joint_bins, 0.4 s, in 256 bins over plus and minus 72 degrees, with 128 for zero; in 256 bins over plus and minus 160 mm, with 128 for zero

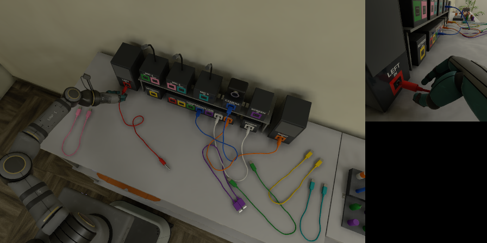R joints 106 -74 109 81 13 46 136, 603 156 35, 70 -1 -71, -1 -100 0, 10, tips 12 23 104, 13 56 105, 5 36 62. Torso joints 494. Base. Camera 162 -315 1000, 39 17 -91, 37 -93 -1

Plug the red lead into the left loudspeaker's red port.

127 128 128 129 128 126 128 8 128 131 128 128 122 128 128 128 128 128 128 128 128
